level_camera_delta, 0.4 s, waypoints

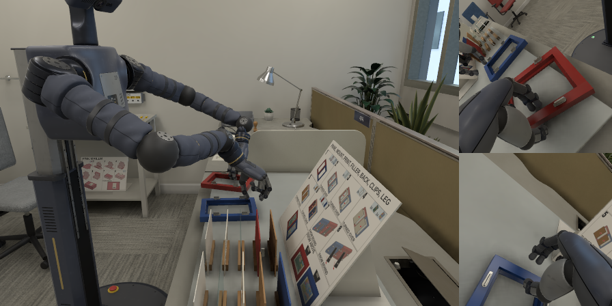R 78 453 1001, 0 100 0, 100 0 -5, 31, tips 14 24 124, 24 70 125, 6 70 125, -10 41 65, -22 39 59. L 18 489 1295, 0 100 0, 29 0 96, 32, tips 15 -24 124, 24 -70 125, 7 -71 126, -10 -40 61, -22 -40 55. Base. Camera 541, 0 29 96, 100 1 0

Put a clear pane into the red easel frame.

R500500500t500500500i500500500m500500500r500500500l501500500 L500481500500500500501t500500500m500500500r500500503l500501503 B500500500
